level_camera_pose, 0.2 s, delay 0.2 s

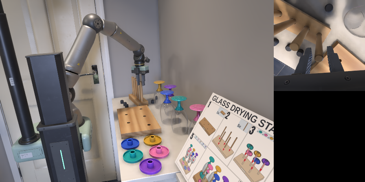R 3 327 1282, 0 100 0, 81 0 -59, 29. Base. Camera 489, -2 28 96, 100 8 0
R501582571500600500581500441029 B500500500

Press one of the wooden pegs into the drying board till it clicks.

R501586571500600500581500441029
